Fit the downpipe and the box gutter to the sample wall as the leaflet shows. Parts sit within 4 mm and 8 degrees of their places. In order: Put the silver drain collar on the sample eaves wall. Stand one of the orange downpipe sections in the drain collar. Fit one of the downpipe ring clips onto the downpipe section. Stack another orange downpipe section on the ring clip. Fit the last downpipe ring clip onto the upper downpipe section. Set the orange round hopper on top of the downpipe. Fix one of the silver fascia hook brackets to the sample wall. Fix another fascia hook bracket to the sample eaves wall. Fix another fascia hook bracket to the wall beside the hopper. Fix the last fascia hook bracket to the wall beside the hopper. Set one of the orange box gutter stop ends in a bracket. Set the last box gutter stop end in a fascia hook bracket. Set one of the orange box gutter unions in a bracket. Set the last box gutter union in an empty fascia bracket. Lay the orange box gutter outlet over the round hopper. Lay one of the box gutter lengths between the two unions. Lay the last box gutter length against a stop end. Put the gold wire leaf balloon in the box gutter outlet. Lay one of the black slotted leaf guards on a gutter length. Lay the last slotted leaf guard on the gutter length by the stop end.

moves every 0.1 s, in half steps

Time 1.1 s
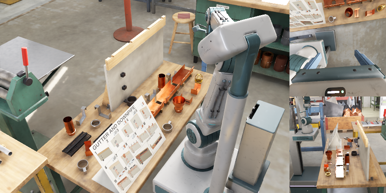C540 R572681522500600501557500582110e567617435

R500500500500500500472
R494490500
R482474502
R458480507
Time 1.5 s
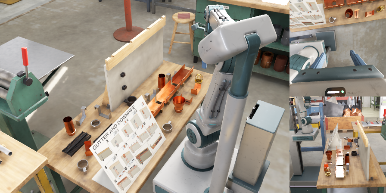C540 R571679522500600501557500582082e567617435

R430504513
R407532515501500502500
R399550516501500504500
R399560514502500506500
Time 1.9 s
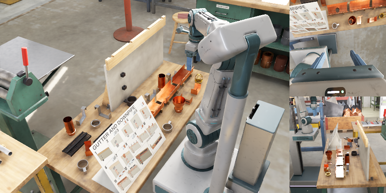C540 R552684526498600501557500582082e565617438

R399566516504498505500
R401568515504498505500
R402570512505498507500
R403570514505500507500
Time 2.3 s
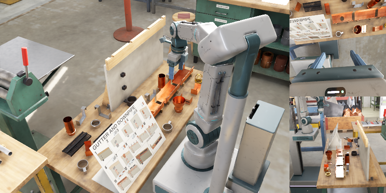C540 R532698529495600504556500583082e560616445

R403570514505500507500
R401570515505500507500
R401568515505498509500
R403568514505498509500
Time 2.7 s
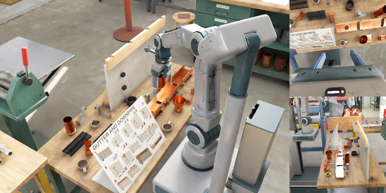C540 R512712532491599507555500583082e552616455

R403570514505498507500
R403570514505500507500
R401570515503500508500
R403568514503500508500
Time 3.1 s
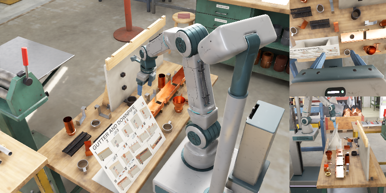C540 R492726535487599509555500583082e540619466

R402568517505498507500
R402568517505498507500
R402568517505498507500
R402568517505500507500
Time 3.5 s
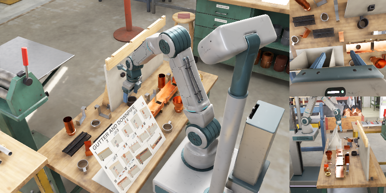C540 R473739539483598511554500584082e526626477

R402568517505500509500
R401568519505500509500
R401566521505498507500
R401568521505498507500
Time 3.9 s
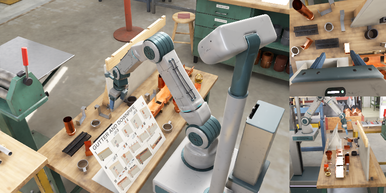C540 R455751542479597513554500584082e511636485

R403568521505498507500
R403570521505500507500
R404570522504500505500
R408574521504500505500
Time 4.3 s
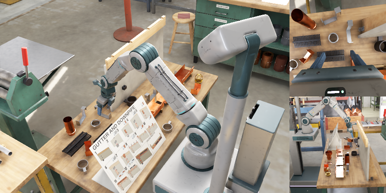C540 R434767546475596516553500585082e497650492

R412578522
R426578519501500504500
R442574515
R462562512
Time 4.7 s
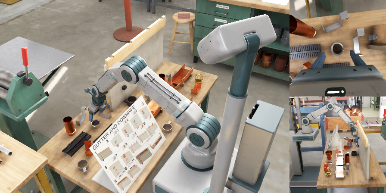C540 R421781549474595516553500585082e486667496

R479546508
R493528505
hold
hold
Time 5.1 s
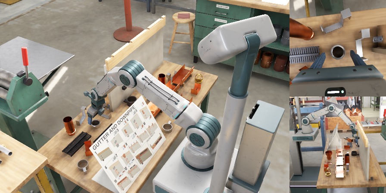C540 R418787550474595517553500585082e483674497

hold
R500500500
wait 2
R500502500
R498512501
R496524501
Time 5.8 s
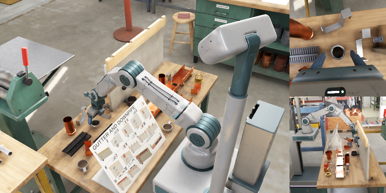C540 R418789550474595517553500585082e483674497

R495536504502500499500
R497540503
R498536501
R500526500
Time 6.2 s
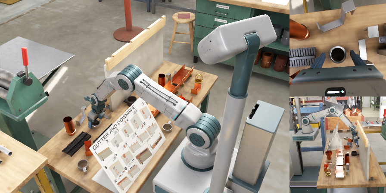C540 R417796551474595517553499585082e481680498

R500512500
hold
hold
R500500500500500500467
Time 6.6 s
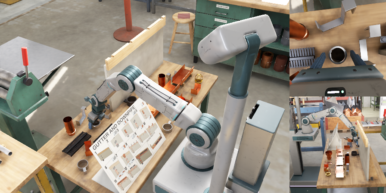C540 R417797551474595517553499585082e481681499

hold
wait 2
R500498500
R500490500
R500478500
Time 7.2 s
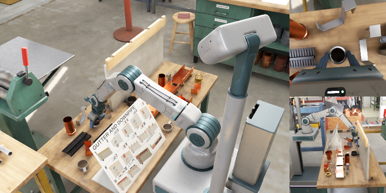C540 R417797551474595517553499585059e481681499

R500464500
R500458500
R500462500
R502472499
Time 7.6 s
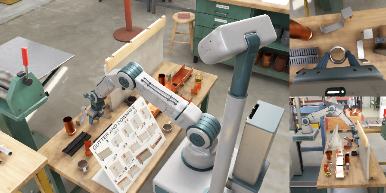C540 R417789550474595517553499585059e482676497

R500484500
hold
hold
hold
hold
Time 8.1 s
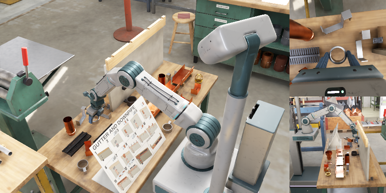C540 R417788550474595517553499585059e482675497

R506478500
R516460503
R542450515
R566462529
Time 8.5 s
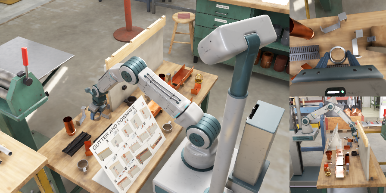C540 R421782551474595518553499585059e485669497

R586478549
R593492562
R596498569
R594498570
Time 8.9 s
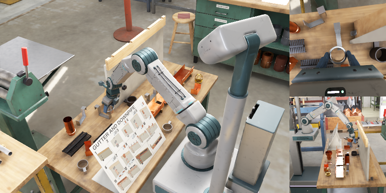C540 R441779564474595517553499585058e497663506

R593494573
R591494575
R590492578
R588492578
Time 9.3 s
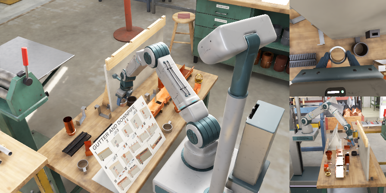C540 R460778579474595517553499585058e510662516

R583490582e558512541
R575492583e551520539
R547510576e531538538
R521532563501500502500e509554537
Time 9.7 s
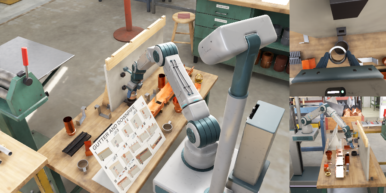C540 R473778595474595517553499585058e520667524

R496540542
R491532522
R490516508500500500500
hold
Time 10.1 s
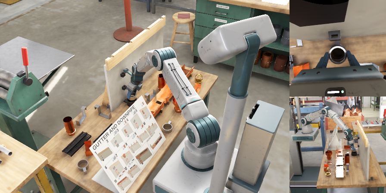C540 R471784599474595517553499585058e519675528

hold
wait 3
R500500500
R500504500
R498508501
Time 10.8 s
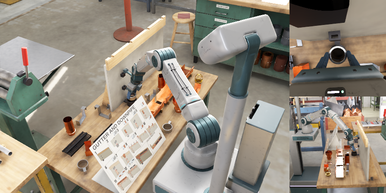C540 R471784599474595517553500585058e519676528

R498510501
R496510501
R498508501
R498508501
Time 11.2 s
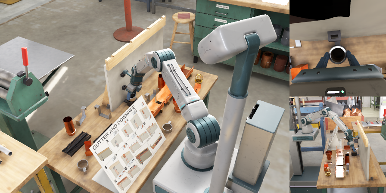C540 R471787599474595517553500585058e518677528

R500508500
R500510500
R502510499
R502510499
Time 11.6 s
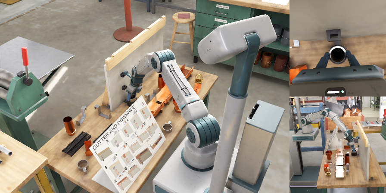C540 R471789600474595517553499585058e518679529

R500508500
R500508500
R500508500
R500508500
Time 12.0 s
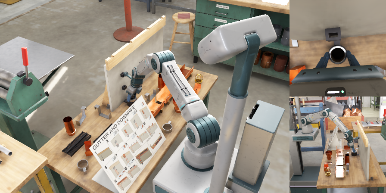C540 R471791600474595517553499585058e518680529

hold
hold
hold
R500500500
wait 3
R500500500500500500515
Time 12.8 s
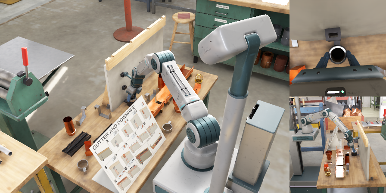C540 R471791600474595517553499585058e518680529

hold
hold
hold
R502494499
R507474495
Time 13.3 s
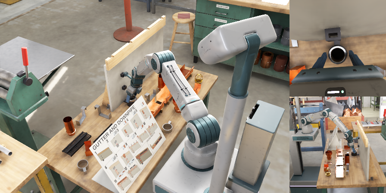C540 R471791600474595517553499585073e518680529

R518454498500502500500
R532438507501510502500
R548438521501518502500
R555444535503528501500
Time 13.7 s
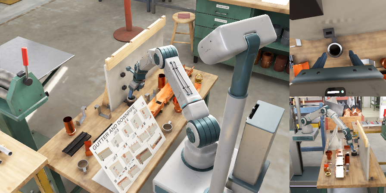C540 R477780601474595519558500581073e522671527

R561454544503536501500
R563462549501540502500
R566466552501540502500
R565468555503540501500
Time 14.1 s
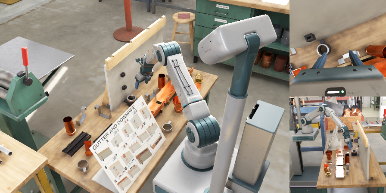C540 R489771610479594526577500564073e525667526

R567470556502534499500
R574472562502526499500
R583474570500516500500
R586478573
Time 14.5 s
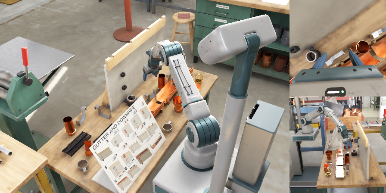C540 R504765622484594531588499548073e529669528

R583484570
R571496561
R556508548
R534518530
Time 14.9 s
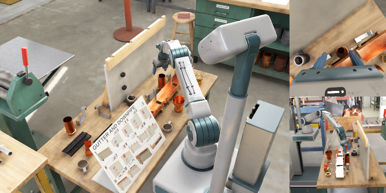C540 R519764634484594530588499547073e538679535

R518520515
R507512506
hold
hold
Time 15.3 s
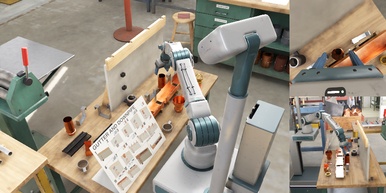C540 R521767636484594531588499547073e539682536

hold
hold
R498512501502500499500
R496526499
R496544499502500499500
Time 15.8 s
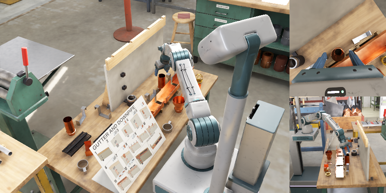C540 R521770636485594531588499548073e539683537

R497550499
R500552500
R500544500
R500536500
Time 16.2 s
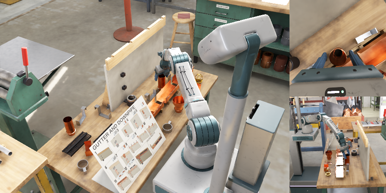C540 R520780636485594532588498548073e539689538

R500524500
R500512500
R500504500
hold
R500500500500500500466
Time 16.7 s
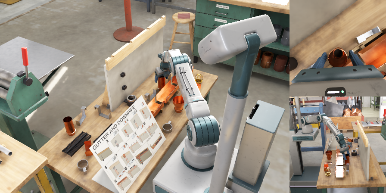C540 R520782637485594532588498548073e539691539

hold
hold
hold
R500492500
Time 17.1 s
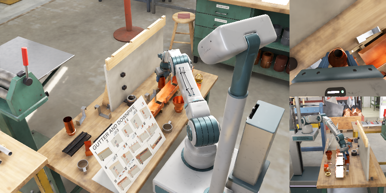C540 R520782637485594532588498547049e539691539

R500484500
R500470500
R499462498
R499460498
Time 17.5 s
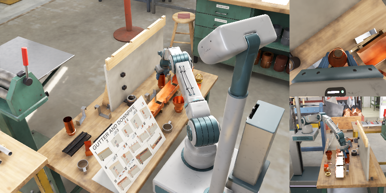C540 R520777636485594532588498547049e539688538

R500466500
R500476500
hold
hold
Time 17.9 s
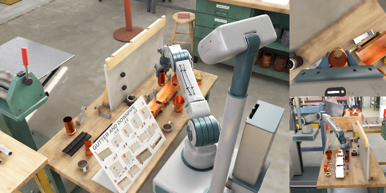C540 R520773636485594532588498547049e539685537

hold
R493484494
R484468485500498500500
R463458469502492499500
R449462453500484500500
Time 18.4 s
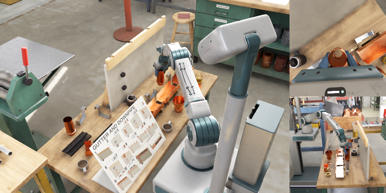C540 R518769635484594532588498548049e537679535

R431466440500476500500
R422470433500472500500
R416478428500468500500
R414482429498468501500
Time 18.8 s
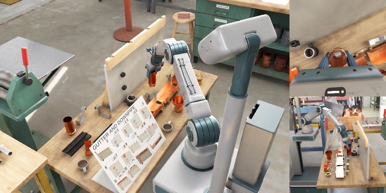C540 R502762621479593529577498564049e533667529

R417488430498468501500
R415492431500468500500
R413500432500470500500
R415504437500472500500
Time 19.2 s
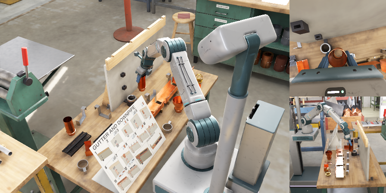C540 R485761607473593523561498579049e529661524

R426512448498480501500
R438516463498488501500
R456520480
R474520493
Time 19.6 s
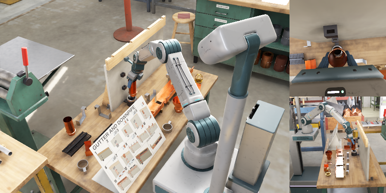C540 R473764600471594520553499585049e523662522

R489512500
hold
hold
R499500498
hold
